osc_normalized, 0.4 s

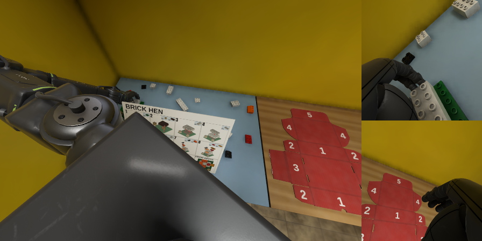R 461 -332 1262, 0 0 -100, 100 0 0, 81, tips 13 -10 103, 18 89 104, 3 90 105, -11 90 102, -24 88 86. L 265 533 887, 2 -2 -100, -86 -51 0, 59, tips 13 -3 105, 20 -74 105, 5 -75 105, -9 -36 47, -18 -36 42. Base. Head 40 61. Camera 101 43 1487, 37 31 -88, 65 -76 0

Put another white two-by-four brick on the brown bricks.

[0.000, -0.002, -0.001, 0.000, 0.000, 0.000, -1.00, 0.000, 0.000, 0.000, 0.000, 0.000, 0.000, 0.000, 0.000, 0.000, 0.000, 0.000, 0.000, 0.000, 0.000, 0.000, -0.014, 0.021, -0.015, -0.086, -0.053, 0.016, -0.10, 0.000, 0.000, 0.000, 0.000, 0.000, 0.000, 0.000, 0.000, 0.000, 0.000, 0.000, 0.000, 0.000, 0.000, 0.000, 0.000, 0.000, 0.000, 0.000, 0.000]
